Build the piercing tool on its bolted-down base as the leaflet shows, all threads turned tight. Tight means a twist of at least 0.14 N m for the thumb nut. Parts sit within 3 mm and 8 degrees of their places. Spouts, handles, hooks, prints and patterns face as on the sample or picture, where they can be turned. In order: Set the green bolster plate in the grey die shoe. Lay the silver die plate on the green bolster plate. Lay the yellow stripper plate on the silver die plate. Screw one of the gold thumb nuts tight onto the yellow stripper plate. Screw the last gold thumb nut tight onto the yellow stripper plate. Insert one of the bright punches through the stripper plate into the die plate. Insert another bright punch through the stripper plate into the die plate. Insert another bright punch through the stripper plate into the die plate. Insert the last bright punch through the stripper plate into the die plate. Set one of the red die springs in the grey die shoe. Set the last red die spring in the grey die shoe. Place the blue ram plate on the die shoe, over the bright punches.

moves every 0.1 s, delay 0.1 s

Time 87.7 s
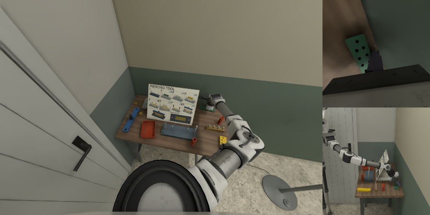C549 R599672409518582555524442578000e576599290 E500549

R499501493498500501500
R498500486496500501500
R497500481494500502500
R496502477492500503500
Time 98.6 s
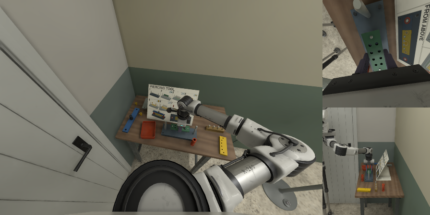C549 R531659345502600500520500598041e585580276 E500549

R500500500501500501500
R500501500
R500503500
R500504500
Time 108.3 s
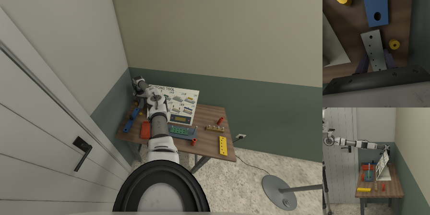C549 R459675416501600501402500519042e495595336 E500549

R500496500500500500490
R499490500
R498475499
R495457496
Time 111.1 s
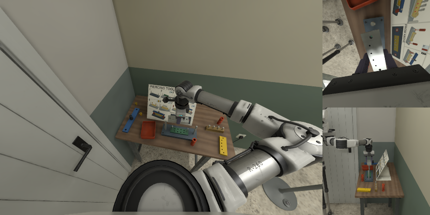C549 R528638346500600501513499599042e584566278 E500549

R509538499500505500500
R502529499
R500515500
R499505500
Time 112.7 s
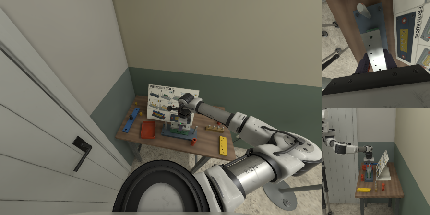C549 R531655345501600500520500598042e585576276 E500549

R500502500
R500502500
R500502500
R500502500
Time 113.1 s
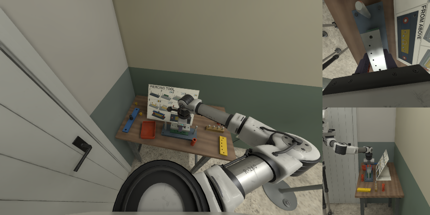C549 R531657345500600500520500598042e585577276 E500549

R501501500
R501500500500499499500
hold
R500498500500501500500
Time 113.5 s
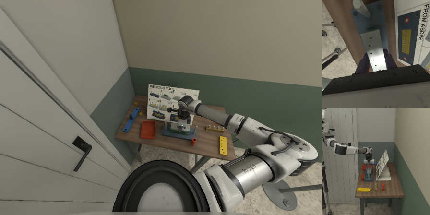C549 R532659345501600500519500598042e585578276 E500549

R499498500
R499498500500500500500
R499498499
R500497499500501500500
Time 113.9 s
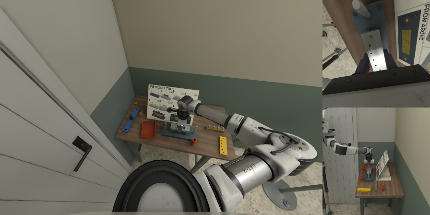C549 R531659345501600500520500598042e585578277 E500549

hold
R500498500500500500500
R500499500500499500500
R500501500
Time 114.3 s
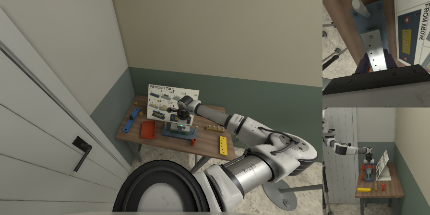C549 R531659345501600500520500598042e585578276 E500549

R500502500
R500503500
R500503500
R500504500
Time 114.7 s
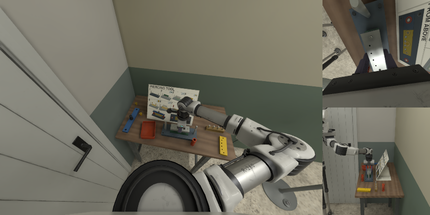C549 R531661345501600500520500598042e585579277 E500549

R500504500
R500503500
R500503500
R500503500
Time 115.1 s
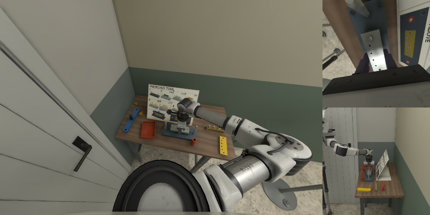C549 R532664345501600500520500598042e585580277 E500549

R500503500
R500503500
R500503500
R500503500
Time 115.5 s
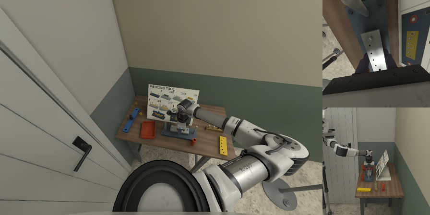C549 R532667345501600500520500598042e585582277 E500549

R499503500
R500503500
R500504500
hold
R500498500
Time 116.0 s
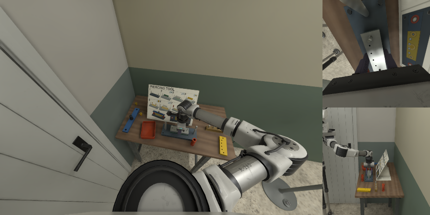C548 R532667346501600500520500598042e585583278 E500549

hold
hold
hold
hold
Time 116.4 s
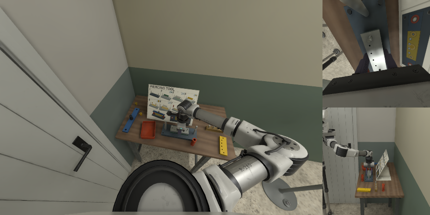C549 R532667345501600500520500598042e585582277 E500549

hold
R500500500500500500516
hold
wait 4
R500497499
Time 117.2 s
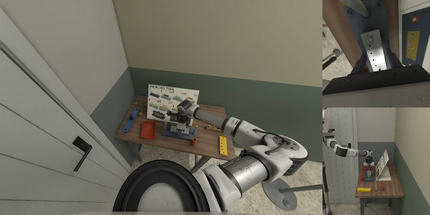C549 R532667345501600500520500598058e585582277 E500549

R500488499
R501475500
R503461500500502500500
R506453498500505500500
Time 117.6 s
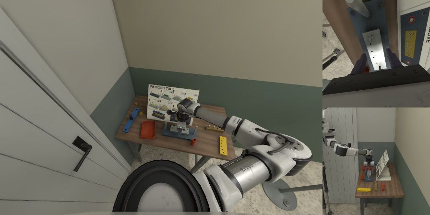C549 R532662345501600500520500598058e585580277 E500549

R513453495500509500500
R521459493500514500500
R529468491499520500500
R535477488499525500500e506490468
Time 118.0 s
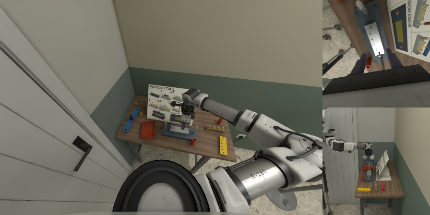C548 R538643343501600500535499594058e587567268 E500549

R543486486500530500500
R551493483500536500500
R559497480500542500500
R564500478500545500500
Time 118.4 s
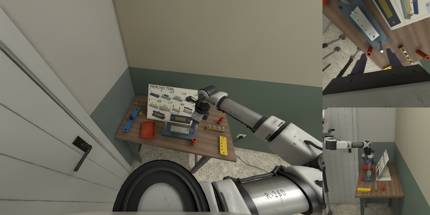C548 R556637337500600500572500570058e589565252 E500549

R567501478500546500500
R563502479500544500500
R555505482500539499500
R546511485500533499500
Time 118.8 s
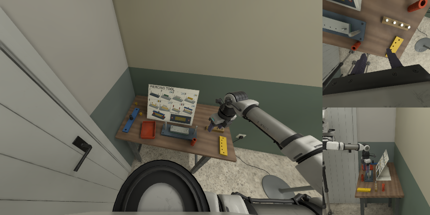C548 R579637329499600500598500521058e589565240 E500549

R538518488500527499500
R531526490501522500500
R524535492500517500500
R517543495500512500500e502527500
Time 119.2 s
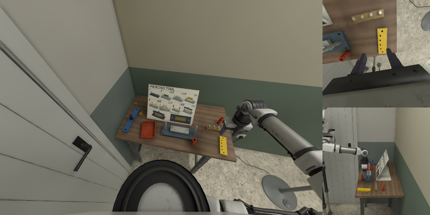C549 R596646323500600501598500478058e589570234 E500549

R509547497500506499500
R503544499
R500533499500501499500
R500519501
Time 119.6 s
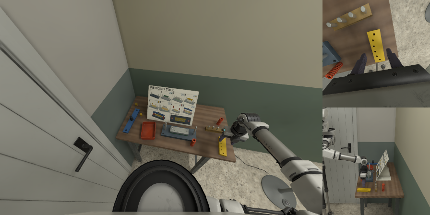C548 R600665322500600501595500470058e589582236 E500549

R500508501
R500503500
hold
hold
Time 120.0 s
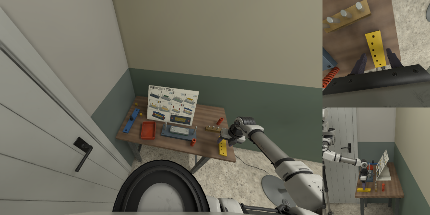C549 R600669322501600501595499469058e589583236 E500549

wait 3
R500505499
R500510497
R500515497500500501500
R501515498
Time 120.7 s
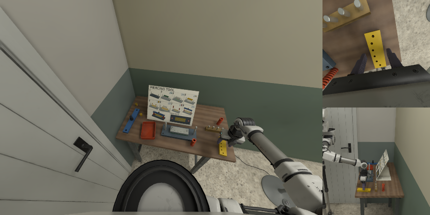C549 R600671321501600501595500469058e589584236 E500549

R501513500
R500509500
hold
hold
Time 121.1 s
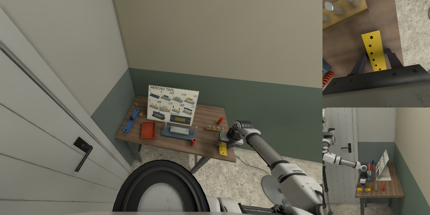C549 R600676321500600501595500469058e589587236 E500549

hold
R500500500500500500460
R500500500500500500460
R500500500500500500460
hold
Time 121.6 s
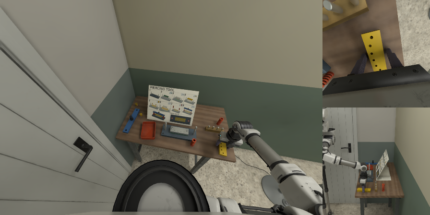C549 R600676321500600501595500469049e589587236 E500549

R500500500500500500460
R500500500500500500490
R500496500500500500490
R500490500500500500490
R500475500
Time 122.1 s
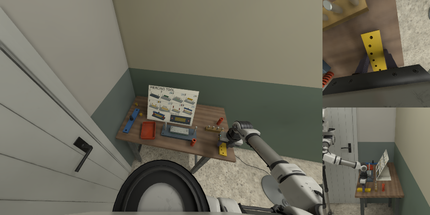C549 R600676321500600501595500469041e589586236 E500549

R501456500
R501439500
R500433500
R497435501500498500500
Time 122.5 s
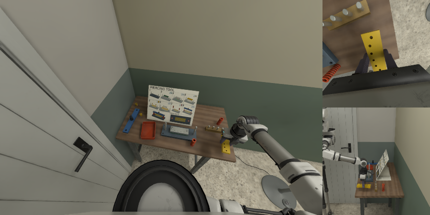C549 R600658321500600501595500469041e589574233 E500549

R492442503500494500500e498475497
R485451506500489500500e498480500
R477460508500484500500e498481503
R469469511500478500500
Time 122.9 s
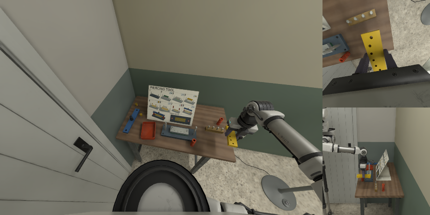C549 R597639322500600501597500477041e588567232 E500549

R461477514500473500500
R453485517500467500500
R445492519500461499500
R439496521500457500500
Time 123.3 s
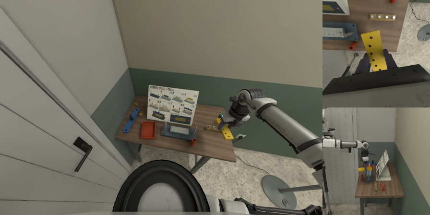C549 R582630327500600500599500513041e588562237 E500549

R435498522500455500500
R436498522500456500500
R439500521501457500500
R446504519500462500500
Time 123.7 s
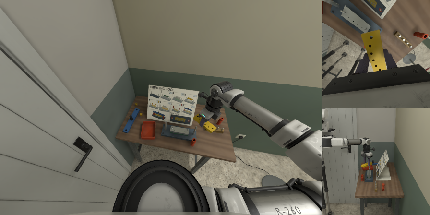C549 R554629337501600500568499573041e588562256 E500549

R454511516500468500500
R463519513500474500500
R471528509501480500500
R479534506501486500500
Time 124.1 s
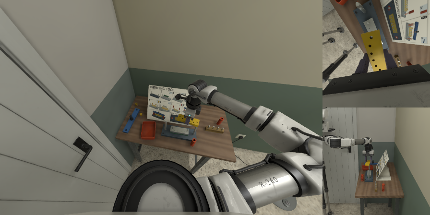C549 R538634343501600501535499594041e587565268 E500549

R486539504500491501500
R493536503500495500500
R498527501500498500500
R500514500
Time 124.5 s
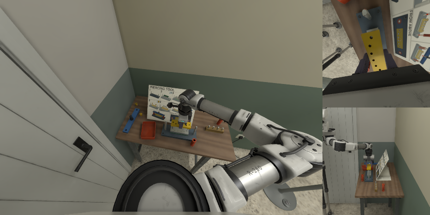C549 R531652345501600501519499598041e585574275 E500549

hold
R500498499
hold
hold
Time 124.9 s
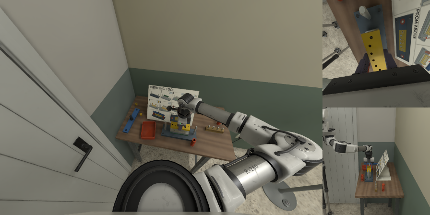C549 R531655345501600501519499598041e585575276 E500549

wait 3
R500498500
R501499500
R501500500
R500501500
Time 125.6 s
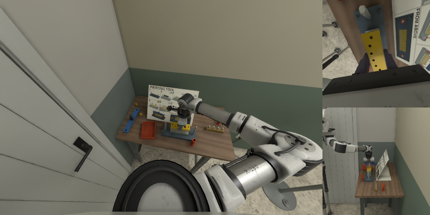C549 R531655345501600501519499598041e585575276 E500549

R500502500e500506501
R500502500
R500502500
R500502500
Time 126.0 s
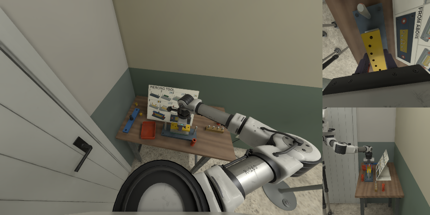C549 R531657345501600501520499598041e585577276 E500549

R500502500
R500502500
R500502500500499500500
hold
